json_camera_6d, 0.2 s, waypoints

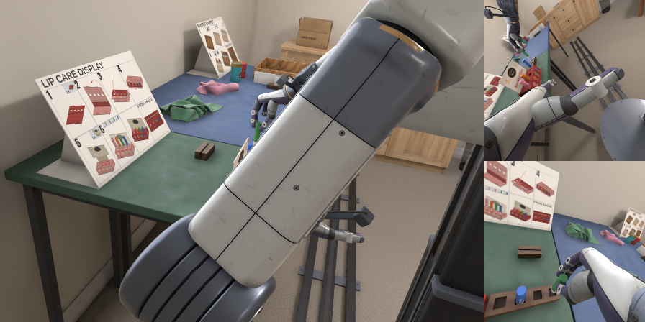R 53 -112 1184, -34 88 33, -65 -48 59, 10, tips 15 32 124, 24 57 126, 6 58 125, -10 40 60, -21 40 55. L 112 194 776, -6 89 46, -9 46 -89, 96, tips 123 -21 42, 27 -144 97, 4 -153 102, -18 -145 97, -39 -123 85. Base. Camera 1350, 10 -88 -46
{"right": {"position": [0.053, -0.112, 1.184], "rotation": [-0.675, 0.014, -0.738, -0.653, -0.477, 0.588], "gripper": 0.010, "thumb": [0.015, 0.032, 0.124], "index": [0.024, 0.057, 0.126], "middle": [0.006, 0.058, 0.125], "ring": [-0.010, 0.040, 0.060], "little": [-0.021, 0.040, 0.055]}, "left": {"position": [0.112, 0.194, 0.776], "rotation": [0.995, 0.090, -0.049, -0.085, 0.457, -0.886], "gripper": 0.096, "thumb": [0.123, -0.021, 0.042], "index": [0.027, -0.144, 0.097], "middle": [0.004, -0.153, 0.102], "ring": [-0.018, -0.145, 0.097], "little": [-0.039, -0.123, 0.085]}, "base": [0.000, 0.000, 0.000]}

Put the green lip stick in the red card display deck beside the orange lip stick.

{"right": {"position": [0.061, -0.131, 1.139], "rotation": [-0.703, -0.003, -0.711, -0.620, -0.487, 0.615], "gripper": 0.000, "thumb": [0.017, 0.053, 0.116], "index": [0.021, 0.045, 0.121], "middle": [0.005, 0.050, 0.121], "ring": [-0.010, 0.041, 0.057], "little": [-0.021, 0.041, 0.053]}, "left": {"position": [0.112, 0.194, 0.775], "rotation": [0.995, 0.090, -0.049, -0.085, 0.457, -0.885], "gripper": 0.096, "thumb": [0.123, -0.021, 0.043], "index": [0.027, -0.144, 0.097], "middle": [0.004, -0.153, 0.101], "ring": [-0.019, -0.146, 0.097], "little": [-0.039, -0.123, 0.085]}, "base": [0.000, 0.000, 0.000]}
